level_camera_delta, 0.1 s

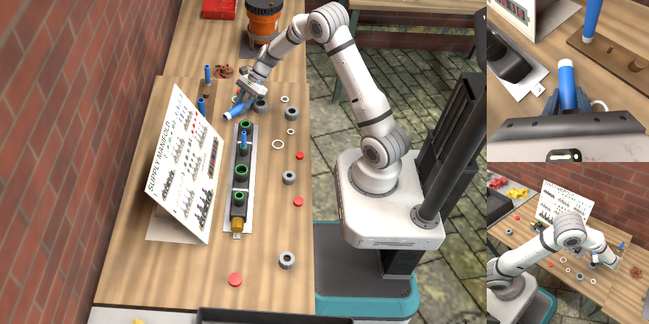R -6 1260 1270, -47 77 -43, -67 0 74, 30. Base. Camera 1276, 1 78 63, 100 -1 0

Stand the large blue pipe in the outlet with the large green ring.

R500494500501500498491 B500500500
